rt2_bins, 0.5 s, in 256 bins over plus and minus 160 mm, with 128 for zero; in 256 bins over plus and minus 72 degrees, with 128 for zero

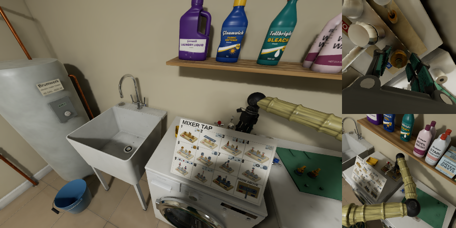R 679 -546 941, 0 0 -100, 8 -100 0, 50. Base. Camera 139 -10 1479, 83 -9 -56, -11 -99 0

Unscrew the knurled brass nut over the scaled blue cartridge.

0 128 128 127 127 128 35 142 128 128 128
